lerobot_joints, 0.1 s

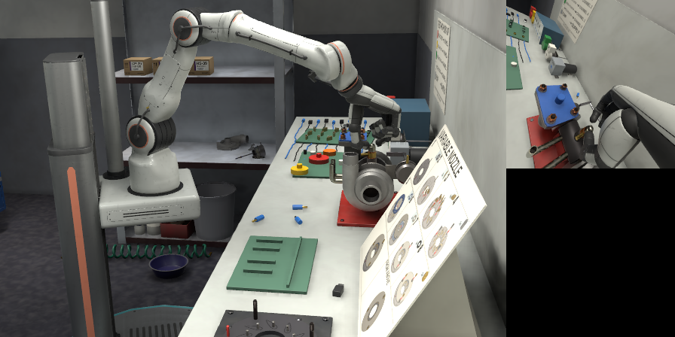R joints 41 23 83 23 66 -92, 638 -321 997, 6 1 -100, 96 27 6, 10, tips 24 44 154, 25 90 157, 9 61 105, -14 57 94, -30 56 84. Torso joints 427. Base. Camera 27 -1835 1450, 17 94 -30, 98 -19 -3
{"j1.pos": 40.8, "j2.pos": 23.2, "j3.pos": 82.9, "j4.pos": 22.7, "j5.pos": 65.6, "j6.pos": -92.5, "grip.pos": 7, "thumb_x.pos": 23.8, "thumb_y.pos": 44.1, "thumb_z.pos": 154.4, "index_x.pos": 24.8, "index_y.pos": 89.6, "index_z.pos": 156.7, "middle_x.pos": 8.7, "middle_y.pos": 61.5, "middle_z.pos": 104.9, "ring_x.pos": -13.7, "ring_y.pos": 57.3, "ring_z.pos": 93.9, "little_x.pos": -30.0, "little_y.pos": 55.7, "little_z.pos": 84.2, "t1.pos": 426.8, "forward.pos": 0.0, "left.pos": 0.0, "turn_left.pos": 0.0}

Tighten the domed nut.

{"j1.pos": 41.6, "j2.pos": 25.8, "j3.pos": 79.8, "j4.pos": 22.0, "j5.pos": 71.2, "j6.pos": -99.1, "grip.pos": 7, "thumb_x.pos": 23.4, "thumb_y.pos": 44.1, "thumb_z.pos": 154.4, "index_x.pos": 25.5, "index_y.pos": 89.4, "index_z.pos": 156.6, "middle_x.pos": 8.7, "middle_y.pos": 61.2, "middle_z.pos": 104.7, "ring_x.pos": -13.7, "ring_y.pos": 57.3, "ring_z.pos": 93.9, "little_x.pos": -30.4, "little_y.pos": 55.8, "little_z.pos": 83.6, "t1.pos": 426.8, "forward.pos": 0.0, "left.pos": 0.0, "turn_left.pos": 0.0}
